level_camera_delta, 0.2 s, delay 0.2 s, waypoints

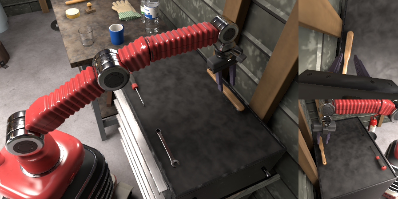R 320 728 730, 26 97 -1, -90 24 -37, 46. Camera 806, 0 75 67, 100 0 0

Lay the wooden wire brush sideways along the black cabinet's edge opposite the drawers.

R471458493499500500524
